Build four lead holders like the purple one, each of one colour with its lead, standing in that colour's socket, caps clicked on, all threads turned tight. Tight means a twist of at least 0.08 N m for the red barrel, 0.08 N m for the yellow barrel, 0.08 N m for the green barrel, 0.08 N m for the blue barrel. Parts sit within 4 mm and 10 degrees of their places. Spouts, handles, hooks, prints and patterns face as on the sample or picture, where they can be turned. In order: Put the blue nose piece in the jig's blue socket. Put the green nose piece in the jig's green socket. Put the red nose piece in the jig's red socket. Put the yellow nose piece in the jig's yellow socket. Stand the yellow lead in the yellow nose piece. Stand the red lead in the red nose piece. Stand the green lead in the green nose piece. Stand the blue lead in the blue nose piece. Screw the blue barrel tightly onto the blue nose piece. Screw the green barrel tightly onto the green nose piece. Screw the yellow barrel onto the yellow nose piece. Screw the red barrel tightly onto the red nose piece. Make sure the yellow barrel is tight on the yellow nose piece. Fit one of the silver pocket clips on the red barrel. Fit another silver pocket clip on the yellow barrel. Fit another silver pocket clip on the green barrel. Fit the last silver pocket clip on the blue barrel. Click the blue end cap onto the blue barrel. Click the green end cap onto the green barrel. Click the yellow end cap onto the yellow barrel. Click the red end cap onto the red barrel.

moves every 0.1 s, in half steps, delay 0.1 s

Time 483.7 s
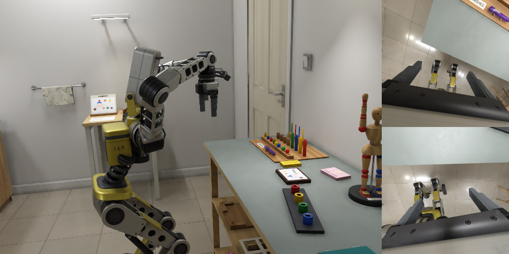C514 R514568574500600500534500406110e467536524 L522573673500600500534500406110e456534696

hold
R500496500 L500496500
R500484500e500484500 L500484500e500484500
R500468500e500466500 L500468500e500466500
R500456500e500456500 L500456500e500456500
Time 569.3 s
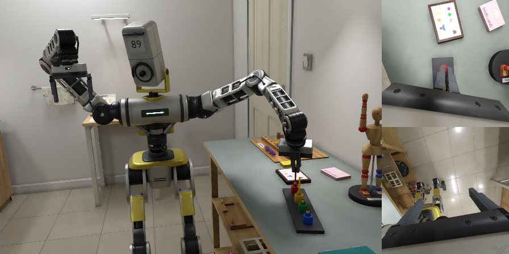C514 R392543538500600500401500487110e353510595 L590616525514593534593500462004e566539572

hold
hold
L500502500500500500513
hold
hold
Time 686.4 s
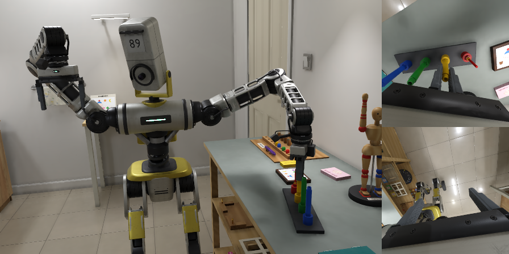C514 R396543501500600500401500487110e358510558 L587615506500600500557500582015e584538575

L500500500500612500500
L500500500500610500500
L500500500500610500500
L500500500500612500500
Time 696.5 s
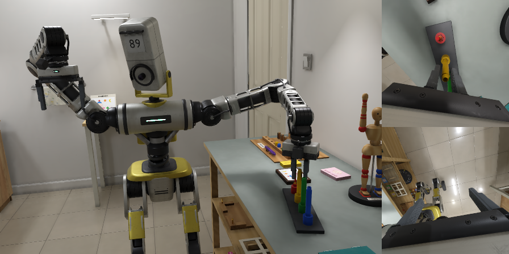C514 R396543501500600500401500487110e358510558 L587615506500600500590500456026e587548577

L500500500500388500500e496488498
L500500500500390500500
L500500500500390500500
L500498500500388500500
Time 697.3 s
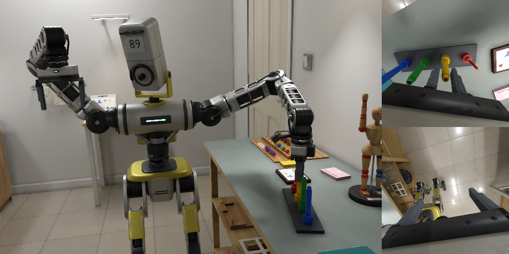C514 R396543501500600500401500487110e358510558 L587615506500600500535500594026e584540575

L500500500500392500500
L500500500500410500500
L500500500500434500500
L500500500500464500500
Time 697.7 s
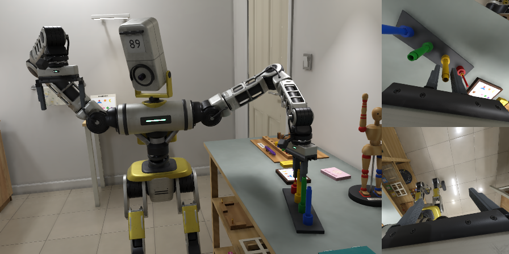C514 R396543501500600500401500487110e358510558 L587615506500600500464500593026e582534573

hold
hold
L500500500500502500483
hold
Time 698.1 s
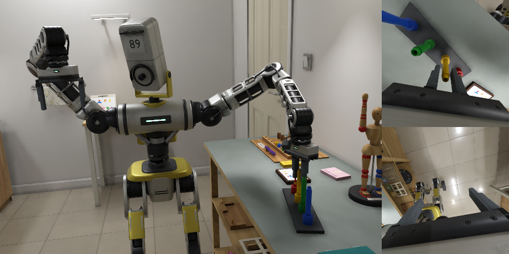C514 R396543501500600500401500487110e358510558 L587615506500600500455500589026e581532572

L500500500500500500500
hold
L500500500500504500500
L500500500500524500494
L500500500500550500500
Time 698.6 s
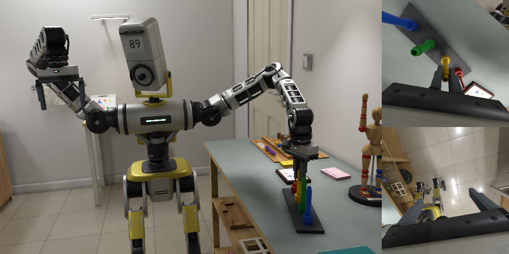C514 R396543501500600500401500487110e358510558 L587615506500600500456500590015e581532572

L500500500500580500500
L500500500500600500500
L500500500500610500500
L500500500500612500500
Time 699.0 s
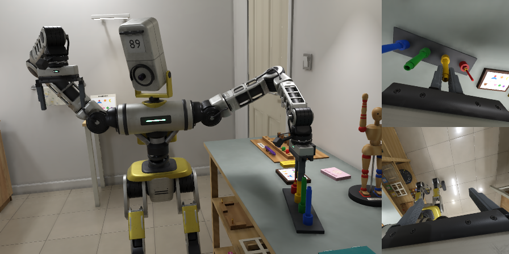C514 R396543501500600500401500487110e358510558 L587615506500600500509500600015e583537574

L500500500500612500500
L500500500500610500500
L500500500500610500500
L500500500500612500500
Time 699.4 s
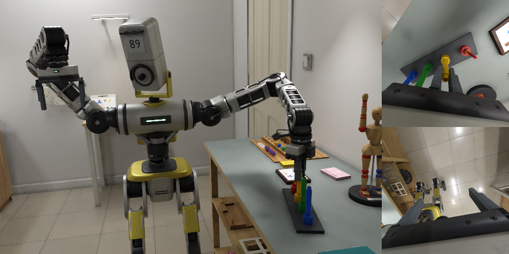C514 R396543501500600500401500487110e358510558 L587615506500600500580500560015e585542576

L500500500500612500500
L500500500500612500500
L500500500500612500500
L500500500500612500500
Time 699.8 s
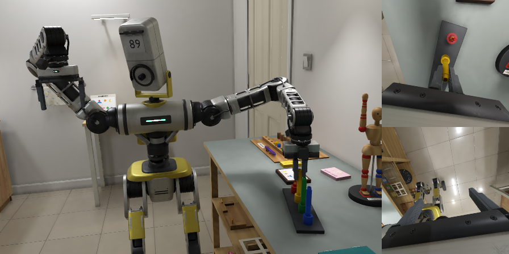C514 R396543501500600500401500487110e358510558 L587615506500600500598500481015e587547577

L500500500500610500500
L500500500500610500500
L500500500500612500500
L500500500500612500500
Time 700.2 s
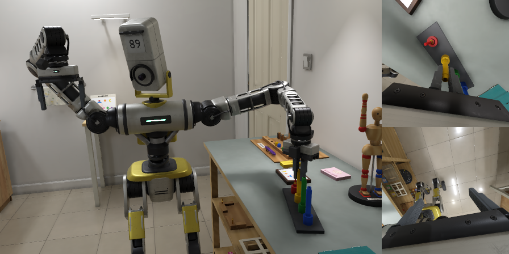C514 R396543501500600500401500487110e358510558 L587615506500600500552500415015e588551578

L500500500500612500500
L500500500500612500500
L500500500500614500500
L500500500500610500500
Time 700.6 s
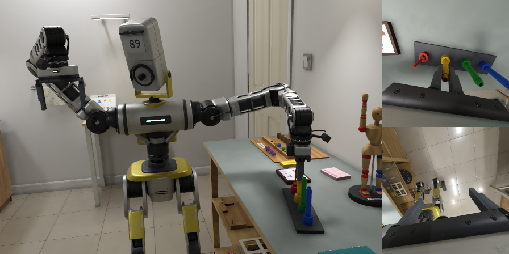C514 R396543501500600500401500487110e358510558 L587615506500600500472500404016e588553578

L500500500500590500500
L500500500500566500500
L500500500500538500500
hold
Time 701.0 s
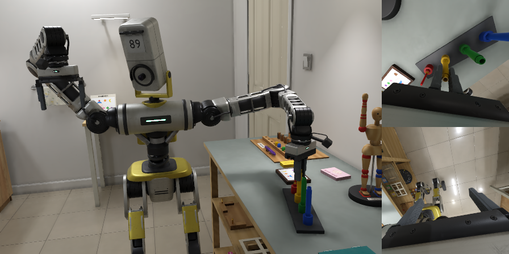C514 R396543501500600500401500487110e358510558 L587615506500600500419500442015e589555578

hold
L500500500500500500511
hold
hold
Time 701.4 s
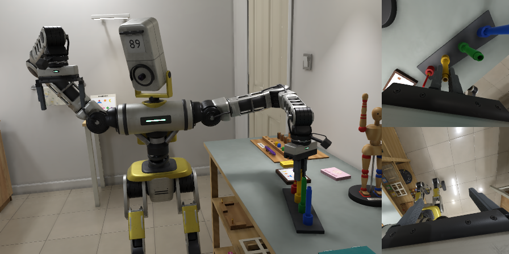C514 R396543501500600500401500487110e358510558 L587615506500600500415500447023e589555578

hold
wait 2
L500480500
L500460500e498492501
L499448498e498490501
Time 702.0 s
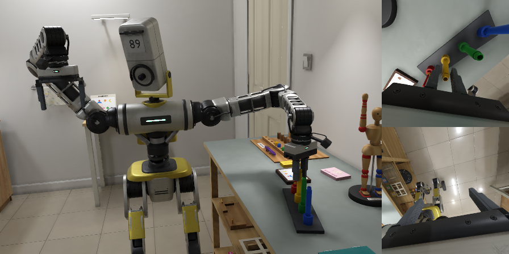C514 R396543501500600500401500487110e358510558 L587614506500600500415500447026e589554578

L500450500500498500500e496480498
L501464502500482500500e497484503
L502478506500462500500
L505488512500450500500
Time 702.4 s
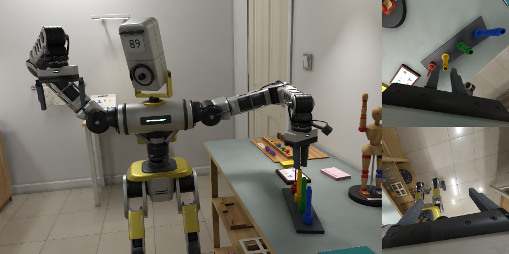C514 R396543501500600500401500487110e358510558 L587604506500600500418500442026e588551579

L508492519500448500500
L509494524500446500500e508558516
L508494522500450500500e505540512
L506498521500462500500e492468525
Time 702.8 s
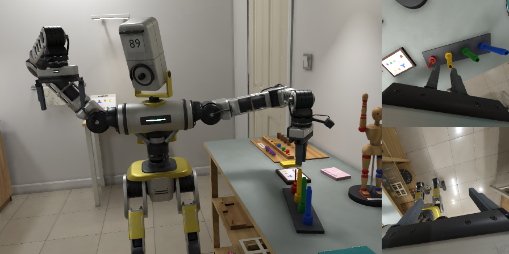C514 R396543501500600500401500487110e358510558 L589601510500600500446500416026e589558582

L507498525500470500500e484430531
L510498528500472500500e484444528
L510500525500472500500
L509500524500472500500
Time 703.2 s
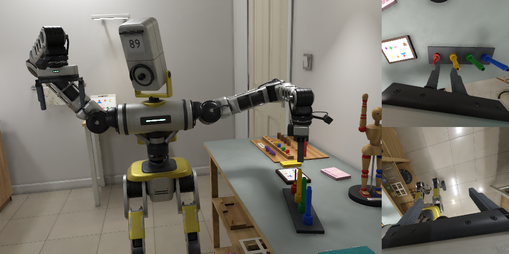C514 R396543501500600500401500487110e358510558 L590601515500600500470500405026e587549587

L509500524500472500500
L511500530500466500500e489484524
L516502539500456500500
L519504549500438500500
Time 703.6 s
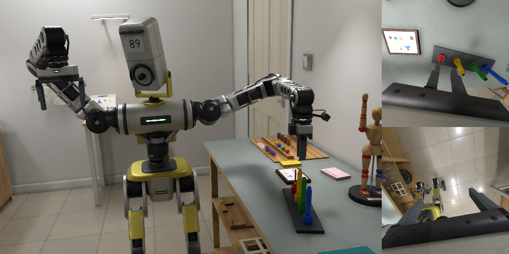C514 R396543501500600500401500487110e358510558 L593601521500600500493500400026e584544593

L522504562501418502500
L526504569500402500500
L528506575500394500500
L528506578500390500500
